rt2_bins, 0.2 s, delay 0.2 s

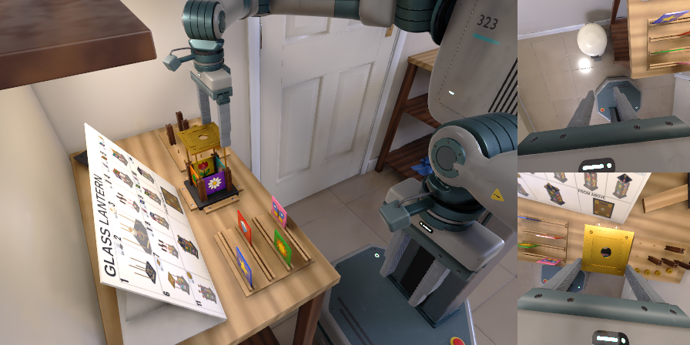R 526 -373 194, 1 0 -100, 8 -100 0, 103. L 407 140 178, 0 0 -100, 6 -100 0, 46. Base. Camera 719 265 630, -33 -67 -66, -90 45 -1

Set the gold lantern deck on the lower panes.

0 128 128 107 128 128 128 71 128 128 128 128 128 128 164 128 128 128
